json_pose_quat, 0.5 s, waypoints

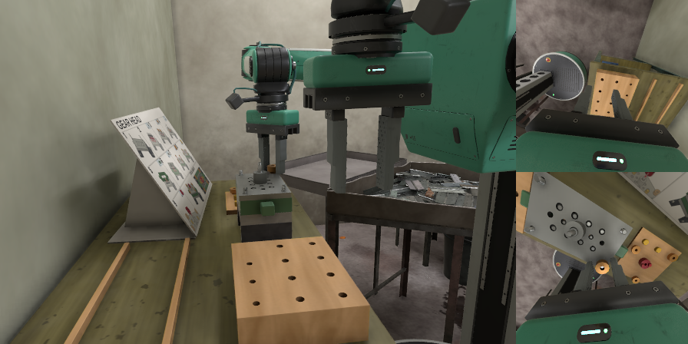R 468 -63 969, 1 1 -100, 59 -81 0, 33. L 456 329 1044, -1 0 -100, 100 -7 0, 39. Camera 617 655 1141, -15 -96 -24, -99 17 -4
{"right": {"position": [0.468, -0.063, 0.969], "rotation": [0.004, -0.951, -0.309, -0.006], "gripper": 0.033}, "left": {"position": [0.456, 0.329, 1.044], "rotation": [0.001, -0.730, -0.684, 0.003], "gripper": 0.039}}

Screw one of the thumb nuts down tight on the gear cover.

{"right": {"position": [0.469, -0.064, 0.969], "rotation": [0.003, -0.807, -0.591, -0.007], "gripper": 0.000}, "left": {"rotation": [0.001, -0.730, -0.684, 0.002]}}
